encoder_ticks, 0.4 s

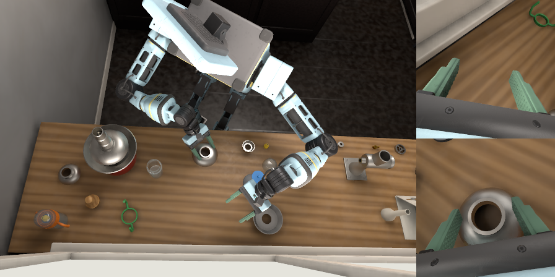R joints 93 10 -74 113 -129 68 21, 412 154 846, 18 67 -72, 96 -27 -1, 75. L joints 83 71 -31 108 -99 66 5, 591 381 984, 68 -32 -66, -42 -91 1, 75. Torso joints 327. Base. Camera 788 275 2013, -35 -11 -93, -51 85 9
3108,2158,1206,3333,581,2825,2289,75,2994,2851,1699,3276,917,2797,2106,75,327,0,0,2048

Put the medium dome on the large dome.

3108,2158,1206,3332,581,2824,2288,39,2994,2851,1699,3276,917,2797,2106,75,327,0,0,2048
